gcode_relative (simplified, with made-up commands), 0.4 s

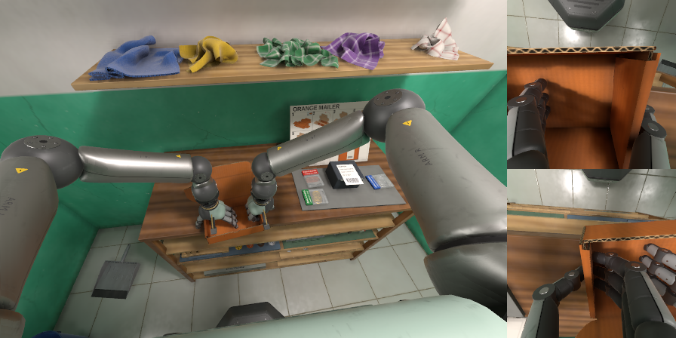R 490 -73 842, 17 2 -99, -15 99 -1, 4, tips 0 -14 143, 23 9 144, 0 8 144, -23 8 143. L 479 96 817, 0 -1 -100, -4 100 -1, 126, tips 0 74 145, 23 -73 147, 0 -73 147, -23 -73 147. Base. Head -7 48. Camera 133 -9 1507, 66 -8 -74, -12 -99 0

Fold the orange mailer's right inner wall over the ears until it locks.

T1 G91 G1 X-0.3 Y-0.1 Z-6.2 A0.0 B0.0 C0.0 S0.4
T1 M100 (thumb) 0.0 5.4 -2.9
T1 M100 (index) 0.0 -2.2 -0.2
T1 M100 (middle) 0.0 -3.4 -1.4
T1 M100 (ring) 0.0 -3.1 -0.7
T2 G91 G1 X-0.1 Y-0.3 Z0.1 A0.0 B0.0 C0.0 S116.3
T2 M100 (thumb) 0.0 1.6 -0.1
